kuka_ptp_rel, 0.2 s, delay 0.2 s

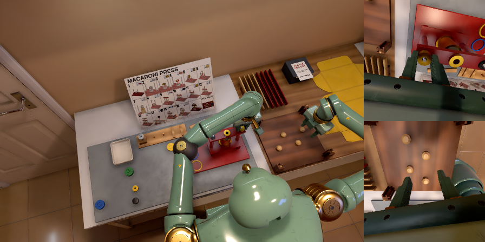R joints 131 86 -108 122 -124 121 -109, 385 -407 182, 0 0 -100, -97 -23 0, 50. L joints 102 -13 -72 69 136 -137 -50, 462 -121 217, -1 1 -100, 4 100 1, 25. Torso joints 253. Base. Camera 75 193 1240, 43 -7 -90, -26 -96 -5

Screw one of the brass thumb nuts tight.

R: PTP_REL {A1 0.00, A2 -0.02, A3 0.00, A4 -0.05, A5 0.01, A6 0.00, A7 -0.03}
L: PTP_REL {A1 0.20, A2 0.06, A3 -0.48, A4 0.00, A5 -0.18, A6 0.67, A7 -24.28}
L: GRIP(17.0)
